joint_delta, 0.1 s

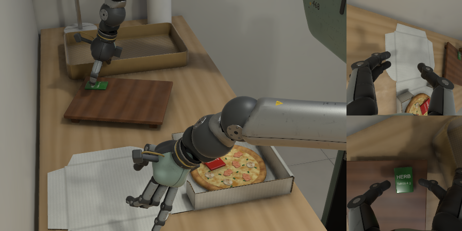R joints 98 41 -124 74 -53 -2 -127, 690 -386 69, 31 -12 -94, -31 -95 2, 59, tips 0 -39 136, 23 102 129, 0 38 138, -23 101 131. L joints 78 61 -89 102 -39 -6 -145, 649 225 141, 52 -43 -74, -13 -89 43, 59, tips 0 40 145, 23 -38 146, 0 -37 146, -23 -103 129. Torso joints 789. Base. Camera 745 936 791, -19 -81 -56, -97 24 -1

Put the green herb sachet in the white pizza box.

R478496498490520492499499t500500501i500500501m500500500r500502498 L500500500500500500500501t500500500i500500500m500499500r500500500 B500500500
